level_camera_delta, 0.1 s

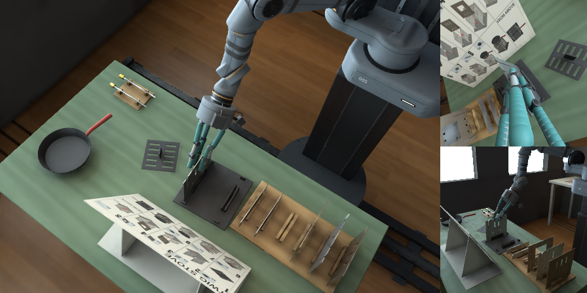R -38 1060 535, -34 72 -60, -87 1 50, 22. Base. Camera 1960, 3 87 49, 100 -3 0

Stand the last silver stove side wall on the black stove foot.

R500495500500500500510
